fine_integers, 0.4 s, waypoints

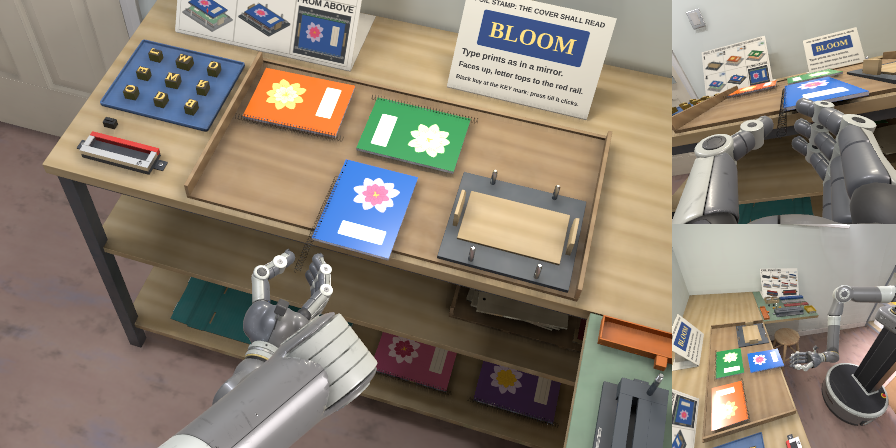R 742 -5 19, 100 1 0, 1 -96 -26, 28, tips 0 -27 176, 30 24 178, 0 25 178, -30 24 178. Base. Camera -32 -344 1303, 56 19 -81, 32 -95 -1
74170,-476,1932,-20762,2621,-20707,2826,0,-2699,17617,3034,2365,17814,0,2457,17827,-3034,2360,17807,0,0,0

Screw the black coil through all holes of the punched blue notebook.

74072,-439,1944,-24614,-7799,-24624,2767,0,-2623,17635,3034,2435,17828,0,2471,17821,-3034,2460,17807,-7,1,1
